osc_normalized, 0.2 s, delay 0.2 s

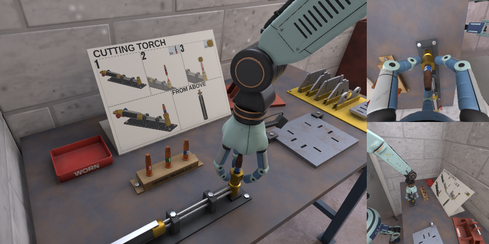R 317 174 87, 0 0 -100, -91 42 0, 33, tips 0 -25 146, 21 13 147, -21 12 147. Base. Camera -10 422 497, 77 -28 -58, -32 -95 2

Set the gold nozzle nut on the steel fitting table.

[0.000, 0.000, 0.000, 0.000, -0.002, -0.687, 0.49, 0.000, 0.000, 0.000, 0.000, 0.000, 0.000, 0.000, 0.000, 0.000, 0.000, 0.000, 0.000]
